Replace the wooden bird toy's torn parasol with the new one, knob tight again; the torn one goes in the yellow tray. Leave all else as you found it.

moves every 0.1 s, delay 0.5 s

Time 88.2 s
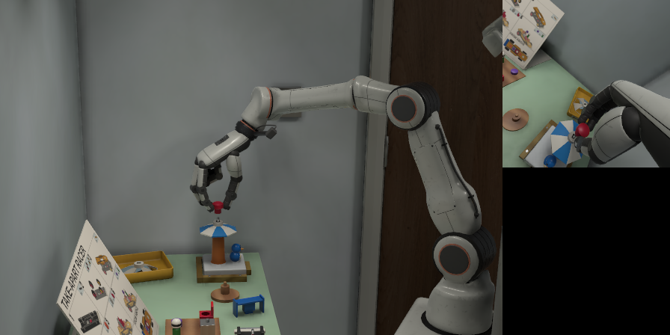C515 R480657732500600500402500478021t521544676i533588677m509585678r486561579l469559572e594582684

R502507500
R501504500
hold
Rt502511497
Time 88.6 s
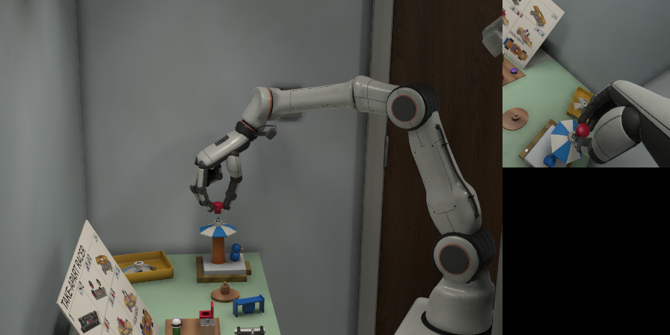C515 R480657732500600500402500478021t521544676i533588677m508585677r486561579l469559572e594582684

Rt502512497i499495499m500495499
Rt502514496i499494498m500495498
Ri499493498m500494497
R501498499m500494497
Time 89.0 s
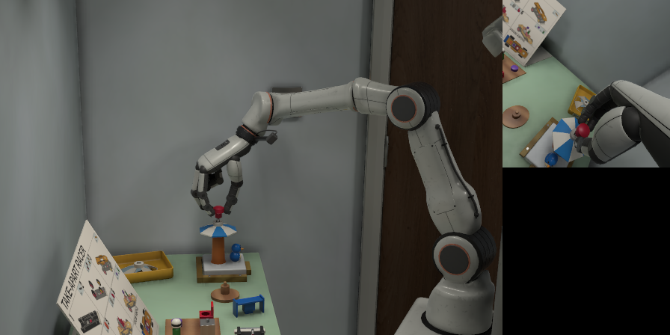C515 R480660732500600500402500478021t520544676i533588677m508585677r486561579l469559572e594582684

R501497499m500494498
R500498499t501511497i499494499m500495499
Rt501509498i499495499m500496499
R501501499
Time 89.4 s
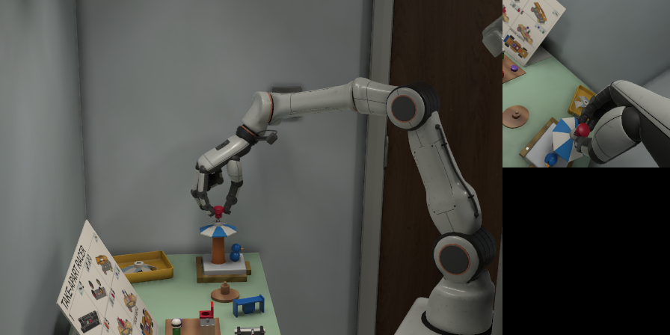C515 R480660732500600500402500478021t521544676i533588677m508585678r486561579l469559572e594582684

R501502499
R501502500
R501501500
hold
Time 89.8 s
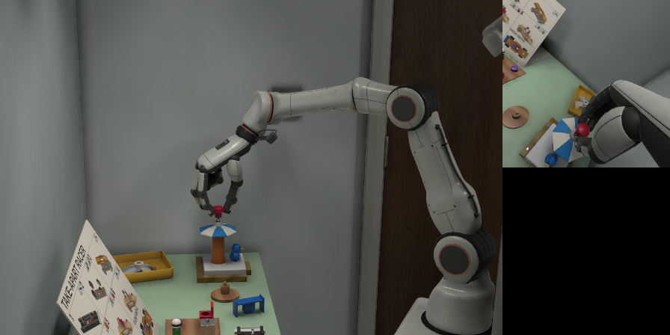C515 R480660732500600500402500478021t521545676i533588678m509585678r486561579l469559572e594582684

hold
hold
hold
hold
